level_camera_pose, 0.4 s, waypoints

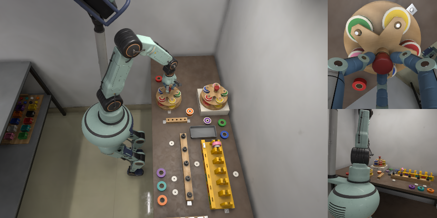R 36 1157 912, 0 100 0, -96 0 -29, 28, tips 0 -22 147, 19 12 147, -20 11 147. Base. Camera 1290, 0 84 54, 100 0 0
R509789478500600500404500471028t500500500i500500500m500500500 B500500500

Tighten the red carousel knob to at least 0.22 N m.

R509789478500600500404500529013t500512495i487491493m515492493
